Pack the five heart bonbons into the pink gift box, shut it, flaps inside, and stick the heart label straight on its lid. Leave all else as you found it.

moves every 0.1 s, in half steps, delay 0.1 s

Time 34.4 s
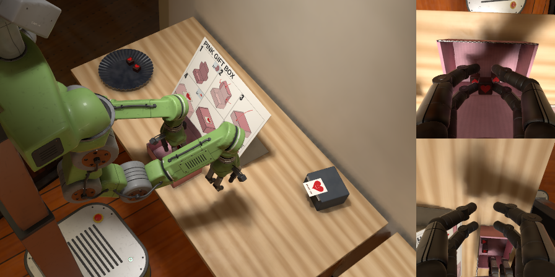C556 R532852443500600500424500435026t518479647i518521647m482521647r482479647e463813417 L490865478499600501443499582017t518516646i518483646m482482647r482519647e413809482

hold
Lm500515495r500484494
hold
L498498500
Lm500516495r500484494
Lr500483494
Lm500516494
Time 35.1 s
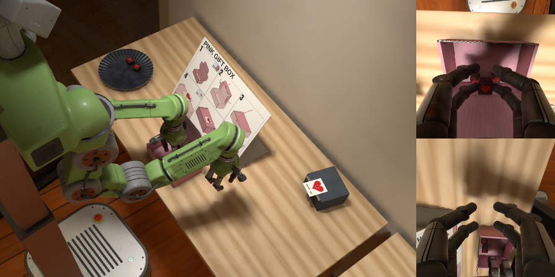C556 R532852443500600500424500435026t518479647i518521647m482521647r482479647e463813417 L490865478500600500443500582017t518516646i518483646m482482647r482518647e413809482

Lm500517494
L498500502r500483493
L497514505
L495532507m500518493r500482493
L495550507
L499556504500502498500
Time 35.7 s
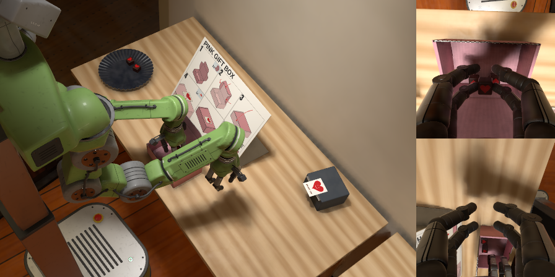C556 R532852443500600500424500435026t518479647i518521647m482521647r482479647e463813417 L490868479499600500443500582017t518516646i518483646m482482647r482518647e413810483

L498554502r500482493
L498546500500500498500m500519492
L496536499
L496530501r500482493
L498514500m500520492
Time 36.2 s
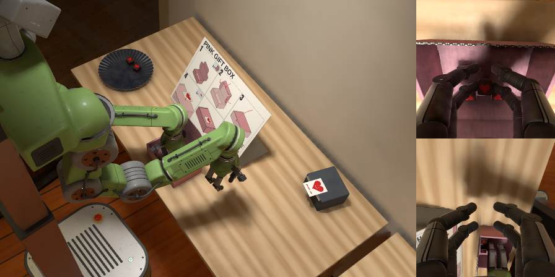C556 R532852443500600500424500435026t518479647i518521647m482521647r482479647e463813417 L490881480500600500443500582017t518516646i518483646m482482647r482518647e413814483

hold
Lr500481492
hold
Lm500520492
Lt500505500i500496500m500515493r500485493
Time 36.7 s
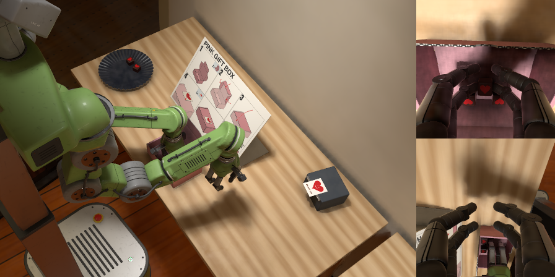C556 R532852443500600500424500435026t518479647i518521647m482521647r482479647e463813417 L490883480500600500443500582017t518516646i518483646m482482647r482518647e413814483

Lt500507500i500494500m500512493r500488494
Li500494500m500511494r500489494
Lm500510495r500490495
Lm500509496
Lm500508497r500491496
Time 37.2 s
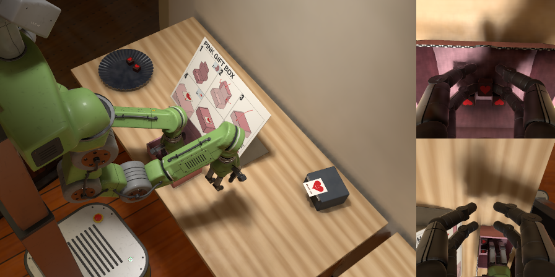C556 R532852443500600500424500435026t518479647i518521647m482521647r482479647e463813417 L490883480500600500443500582029t518523646i518478647m482483645r482518645e413814483

L498492500m500507498r500492497
L498472500m500506498r500493497
L496446503m500505499r500493498
L493418507m500505499r500494498
L481414525500496500500m500504499r500495498
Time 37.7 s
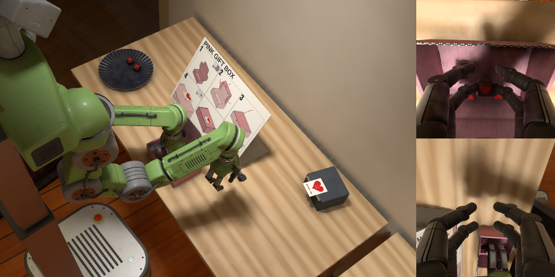C556 R532852443500600500424500435026t518479647i518521647m482521647r482479647e463813417 L490878480500600500443500582030t518523646i518477647m482481645r482519645e412813483

L458440564500490500500m500504499r500495499
L437472600498486502500m500503499r500496499
L425490615498484502500m500503500r500497500
Re502498500 L426496619498482502500m500502500r500497500e451514523
L428498621500478502500m500502500r500498500
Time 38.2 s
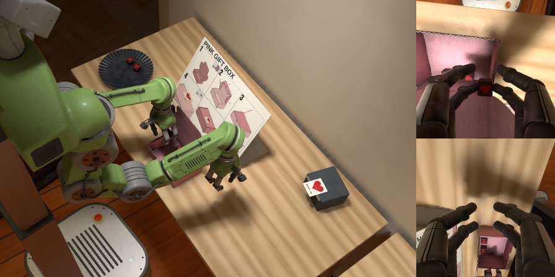C556 R532852443500600500424500435026t518479647i518521647m482521647r482479647e463812417 L477865501501600499435501576030t518523646i518477647m482480646r482520645e399812489

L432498622500472502500m500501500
L441498625498460500500r500499500
L449502630498448500500m500501500
L460504635498436500500m500501500r500501500
L466504634496426501500m500499500
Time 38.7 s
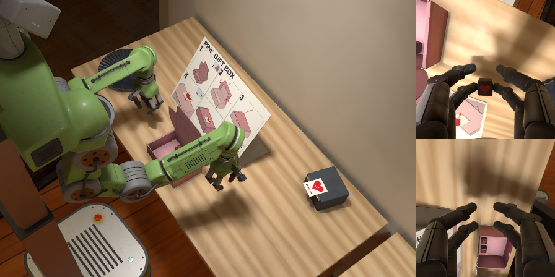C556 R532852443500600500424500435026t518479647i518521647m482521647r482479647e463812417 L463865529501600496416503554030t518523646i518477647m482480646r482520646e396812494

L469504629496422501500r500501500
L472504621496420501500m500499500r500501500
L478502604498418500500m500498500r500502500
L481500585498416500500
L482502573496416501500
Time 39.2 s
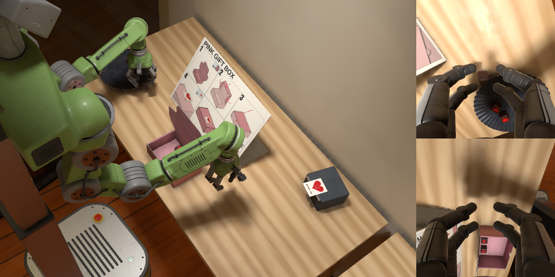C556 R532852443500600500424500435026t518479647i518521647m482521647r482479647e463812417 L456866561504600493401503489030t518523646i518477647m482478646r482522646e401808508

L482502571496418501500
L483502579496418501500
L481502583498424500500
L482500575498440498500
L486500556500460498500
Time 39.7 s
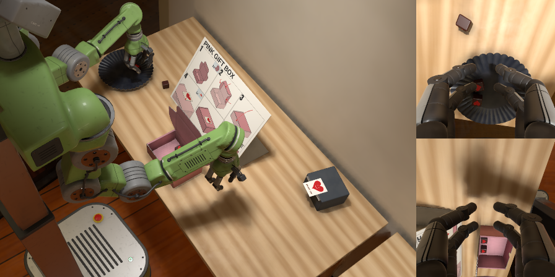C556 R532852443500600500424500435026t518479647i518521647m482521647r482479647e463812417 L452867581508599493434500425030t518523646i518477647m482477646r482523646e404802522

L492498529500480500500
hold
L500498498502500500500
L500498498
L500506498t500504500i500495500m500495500r500505500
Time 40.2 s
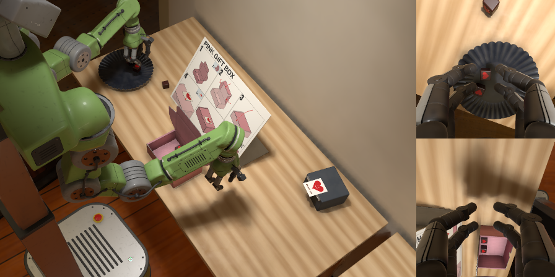C556 R532852443500600500424500435026t518479647i518521647m482521647r482479647e463812417 L450867589510599494449500414030t518523646i518477647m482477646r482523646e404800527

L500526498t500505500
L500546498
L500552498
L498548498
L497540496
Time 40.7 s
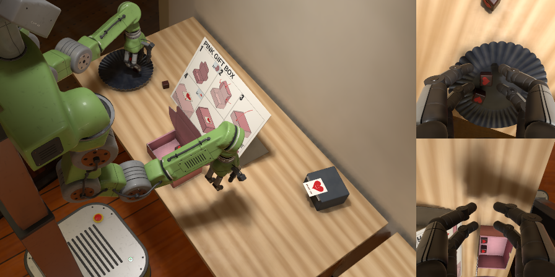C556 R532852443500600500424500435026t518479647i518521647m482521647r482479647e463812417 L451875589510599494448500414040t518528646i518472647m482472647r482528646e405802527

L498528498
L500512498502500500500
hold
L500498498
hold
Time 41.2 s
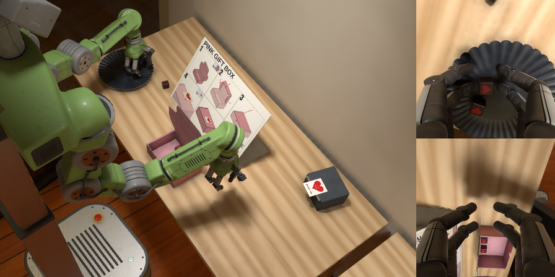C556 R532852443500600500424500435026t518479647i518521647m482521647r482479647e463812417 L451882589510599494448500414040t518528646i518472647m482472647r482528646e405804528

hold
Lt500499500i500501500m500501500
Lt500494500i500507500m500507500r500494500
Lt500489500i500511500m500511500r500489500
Lt500495499i500508498m500508498r500492498
Lt500500501i500501500m500501500r500500501
Lt500497500i500503500m500499500r500501500
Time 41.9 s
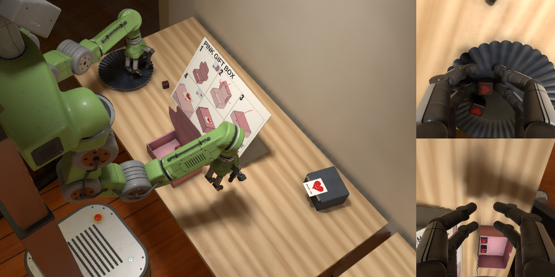C556 R532852443500600500424500435026t518479647i518521647m482521647r482479647e463812417 L451882589510599494448500414023t518520646i518481646m482480646r482521646e405804528

Lt500490497i500513496m500514496r500486496
Lt500477490i500531485m500532485r500468485
Lt500472484i500539475m500542475r500458475
Lt500482490i500526484m500538478r500462479
Lt500491495i500513493m500530485r500470485
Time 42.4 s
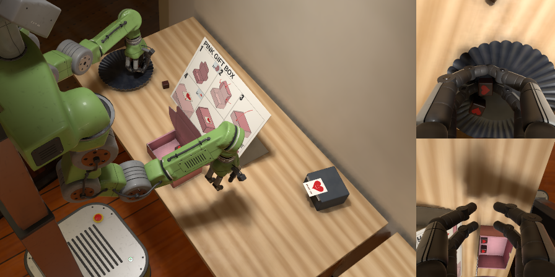C556 R532852443500600500424500435026t518479647i518521647m482521647r482479647e463812417 L451882589510599494448500414000t518508642i518497639m482483645r482518645e405804528

Lt500498499i500504499m500521491r500479492
L498496498t500504502i500495503m500511497r500489497
L498484498t500511504i500486506m500502500r500498500
L500468498
L502448486500508500500t500503501i500495502m500508498r500492498
L506430467500518500500t500493497i500509496m500516494r500484494
